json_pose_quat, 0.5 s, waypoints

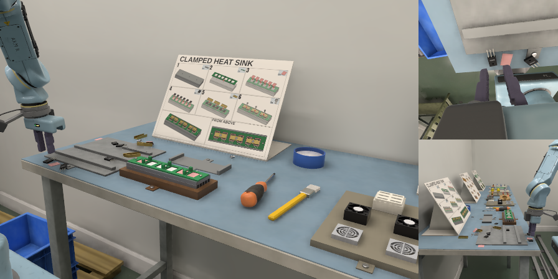R 373 226 38, 8 0 -100, 11 -99 1, 24. Base. Camera -156 -639 335, 81 52 -28, 54 -84 2
{"arm": {"position": [0.373, 0.226, 0.038], "rotation": [0.001, 0.998, 0.054, 0.041], "gripper": 0.024}, "base": [0.000, 0.000, 0.000]}

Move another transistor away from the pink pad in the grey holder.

{"arm": {"position": [0.375, 0.227, 0.011], "rotation": [-0.001, 0.997, 0.059, 0.045]}}
